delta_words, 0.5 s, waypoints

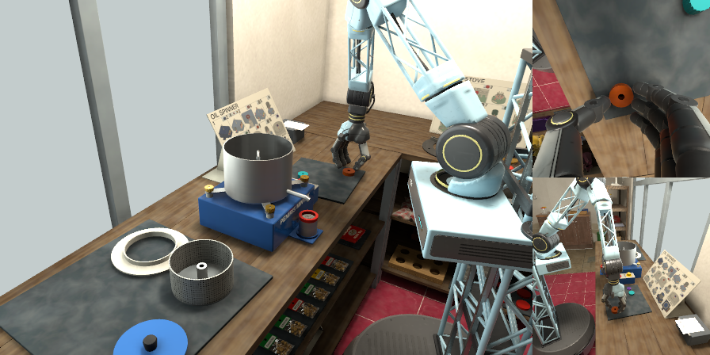R 336 701 1472, -2 100 2, -71 -3 71, 35, tips 0 -30 176, 30 28 178, 0 28 178, -30 28 178. Base. Camera 755, 1 46 89, 100 -1 0

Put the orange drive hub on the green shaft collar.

R down 12 tipaway 0 close 10t500505500i500494500m500494500r500494500
